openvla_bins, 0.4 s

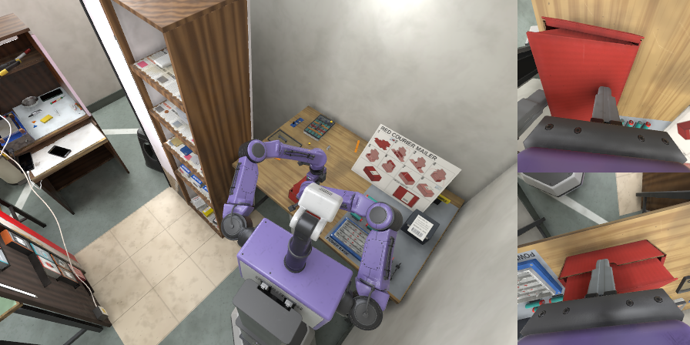R 231 163 1362, 10 39 92, -69 -64 34, 0. L 289 73 1413, 12 67 73, 74 -55 39, 0. Base. Camera 1442, 0 -58 -82

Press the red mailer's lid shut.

143 151 98 130 128 125 0 126 120 123 128 126 125 0 128 128 128
